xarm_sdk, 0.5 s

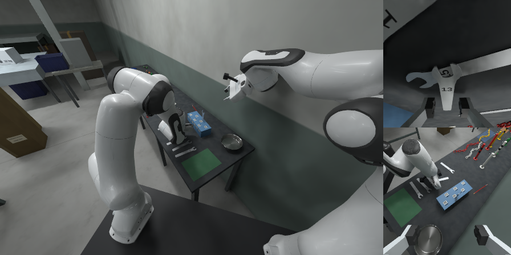R 644 10 365, 3 69 -72, 99 6 11, 80. L 582 304 23, 30 13 -95, -39 92 0, 34. Camera -84 22 741, 71 20 -68, 27 -96 0
right.set_servo_cartesian([643.6, 9.5, 365.1, 171.5, -43.0, 99.5])
right.set_gripper_position(850)
left.set_servo_cartesian([582.4, 304.2, 23.1, 179.8, 19.0, -157.3])
left.set_gripper_position(365)

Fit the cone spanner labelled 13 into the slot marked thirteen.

right.set_servo_cartesian([643.5, 9.7, 365.1, 171.5, -43.0, 99.5])
left.set_servo_cartesian([582.3, 304.0, 13.7, 179.8, 19.0, -157.4])
left.set_gripper_position(3)
